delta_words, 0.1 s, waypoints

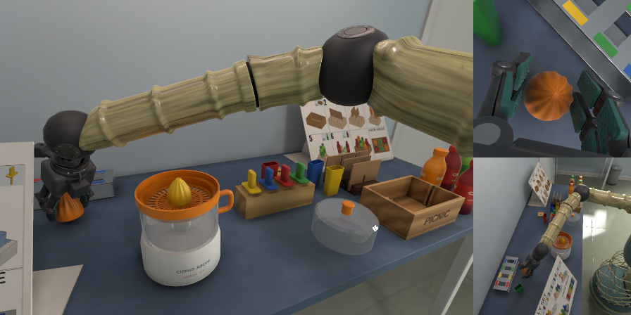R -390 331 493, -46 83 32, 57 0 82, 57. Base. Camera 382, 1 38 92, 100 -3 0

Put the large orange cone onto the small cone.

R right 17 up 45 near 6 close 10 B500500500
